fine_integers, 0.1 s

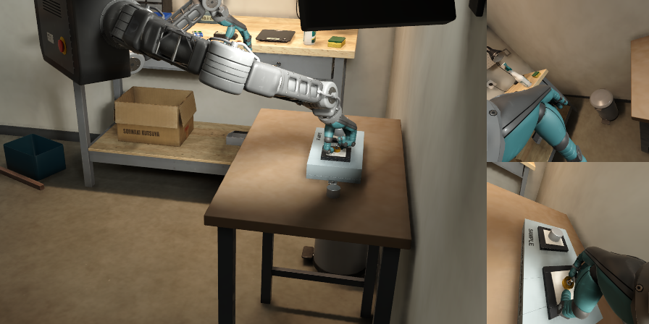R 516 -495 56, -1 0 -100, 100 7 -1, 16, tips 17 25 107, 18 69 108, 6 44 74, -10 40 66. L 632 188 187, 0 0 -100, -100 0 0, 96, tips 15 12 123, 21 -106 124, 4 -106 125, -13 -107 122. Base. Camera -580 -1599 740, 52 74 -42, 82 -57 1
51560,-49468,5566,-21318,-22964,139,1614,1721,2511,10651,1760,6876,10762,636,4374,7422,-972,4023,6570,63159,18763,18705,-22214,22214,-1,9600,1503,1198,12309,2112,-10565,12424,398,-10619,12530,-1256,-10691,12154,0,0,0

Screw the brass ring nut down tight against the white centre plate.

51542,-49479,5492,-21356,-22934,189,1662,1716,2508,10650,1758,6825,10759,638,4377,7436,-974,4076,6550,63161,18770,18707,-22211,22213,1,9600,1503,1198,12309,2112,-10565,12424,398,-10619,12530,-1256,-10691,12154,-7,10,0
